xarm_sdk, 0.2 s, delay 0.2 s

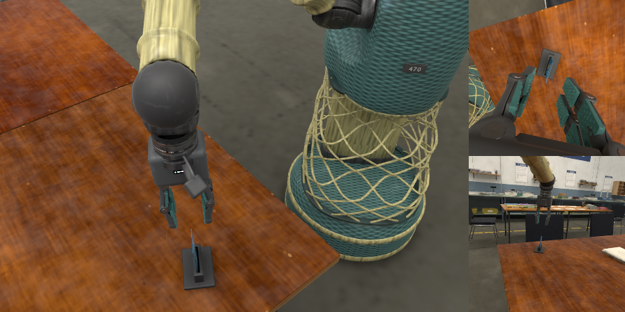R 810 -495 930, -1 5 -100, 26 -97 -6, 45. Camera 1241 -371 1486, -71 -8 -70, -12 99 1
arm.set_servo_cartesian([810.4, -494.6, 930.3, -176.8, -0.1, 14.8])
arm.set_gripper_position(341)

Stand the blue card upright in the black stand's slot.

finish()
